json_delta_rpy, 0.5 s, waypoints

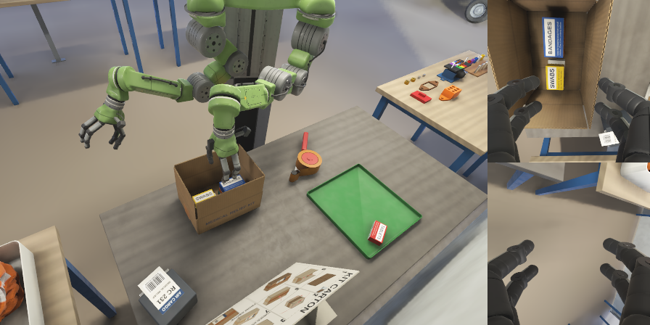R 308 -600 199, 33 -47 -82, 47 -67 57, 86, tips 19 -51 147, 18 51 147, -18 51 146, -18 -51 147. L 509 -176 250, 1 -1 -100, 92 38 0, 72, tips 18 44 146, 18 -44 146, -18 -44 146, -18 44 147. Base. Camera 1086 -235 910, -66 15 -73, 14 99 7

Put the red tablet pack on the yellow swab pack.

{"right": {"position": {"x": 0.0, "y": 0.7, "z": 0.5}, "rotation": {"roll": -0.1, "pitch": 0.0, "yaw": 0.0}, "grip": 0.67, "thumb": {"thumb_x": 0.0, "thumb_y": -0.2, "thumb_z": 0.0}, "index": {"index_x": 0.0, "index_y": -0.3, "index_z": 0.0}, "middle": {"middle_x": 0.0, "middle_y": 0.2, "middle_z": 0.0}, "ring": {"ring_x": 0.0, "ring_y": -0.3, "ring_z": -0.3}}, "left": {"position": {"x": 50.8, "y": 197.7, "z": -5.7}, "rotation": {"roll": -1.4, "pitch": -0.8, "yaw": 5.8}, "grip": 0.58, "thumb": {"thumb_x": 0.0, "thumb_y": 0.3, "thumb_z": 0.0}, "index": {"index_x": 0.0, "index_y": -0.5, "index_z": 0.0}, "middle": {"middle_x": 0.0, "middle_y": -0.5, "middle_z": 0.0}, "ring": {"ring_x": 0.0, "ring_y": 0.5, "ring_z": 0.0}}}
